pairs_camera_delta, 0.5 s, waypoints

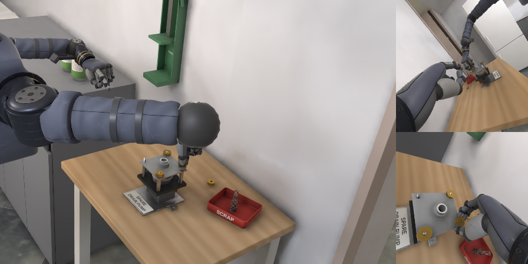R -46 96 1479, -12 86 50, 10 -49 87, 17, tips 14 30 124, 24 62 125, 7 62 125, -10 43 56, -22 41 51. L -321 -133 1674, 34 94 1, -59 21 78, 0, tips 32 -78 95, 29 -109 121, 6 -40 64, -10 -38 59, -22 -37 55. Camera 958, 12 -86 -50

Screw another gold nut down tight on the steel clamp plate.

R: position x=+0 y=+0 z=+0 rotation rx=-5.2 ry=+37.7 rz=+22.3 grip=-16 thumb thumb_x=+4 thumb_y=+20 thumb_z=-6 index index_x=-1 index_y=-10 index_z=-3 middle middle_x=+0 middle_y=-8 middle_z=-3 ring ring_x=+0 ring_y=+0 ring_z=+0 little little_x=+1 little_y=-2 little_z=+2 | L: position x=+0 y=+1 z=+0 rotation rx=-0.5 ry=+0.0 rz=-0.3 thumb thumb_x=+0 thumb_y=-1 thumb_z=-1 index index_x=+0 index_y=-1 index_z=+1 middle middle_x=+0 middle_y=+1 middle_z=+0 ring ring_x=+0 ring_y=+0 ring_z=+0 little little_x=+0 little_y=+0 little_z=+0
